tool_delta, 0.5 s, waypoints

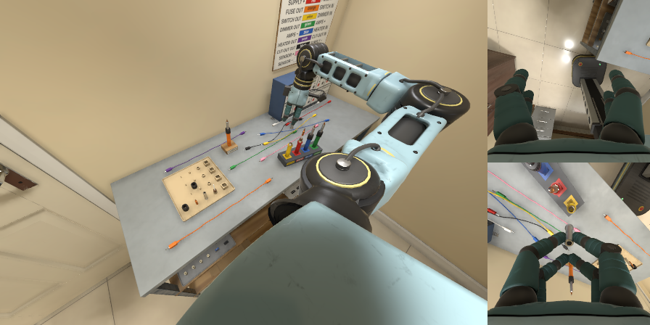R 183 383 554, -9 100 2, -29 0 -96, 6, tips 19 -10 131, 19 12 131, -19 6 129, -19 -7 129. L -433 291 -79, 0 100 0, 62 0 78, 112, tips 19 66 131, 19 -66 131, -19 -66 131, -19 66 131. Base. Head -52 50. Camera 618, 0 76 65, 100 0 0

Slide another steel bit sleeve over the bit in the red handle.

R555470495500501500494t500509497i500486494m500494497r500506497 L500500500 B500500500 E501500
